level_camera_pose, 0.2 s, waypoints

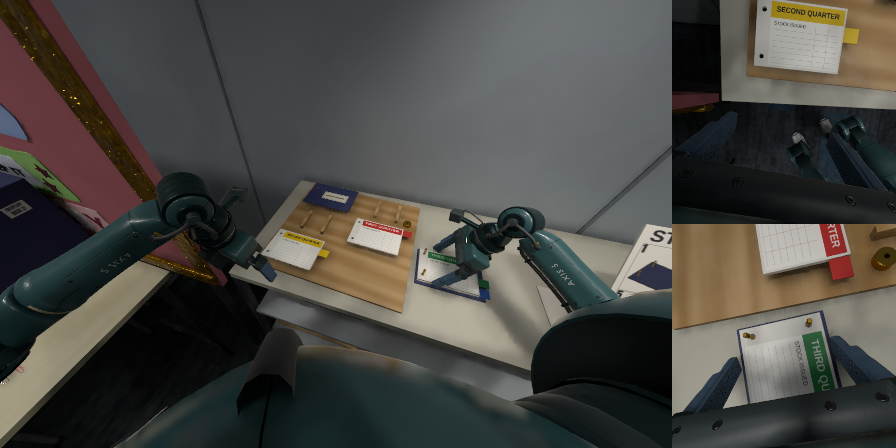R 271 492 348, -45 88 15, 32 1 95, 110. L -186 398 281, 9 98 18, 88 0 -47, 110. Base. Camera 520, 0 70 71, 100 0 0
R568623337455588515532501595110 L453599320509598518588500453110 B500500500

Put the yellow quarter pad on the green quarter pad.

R565616337455588515532501595110 L453599320510598518588500452110 B500499500
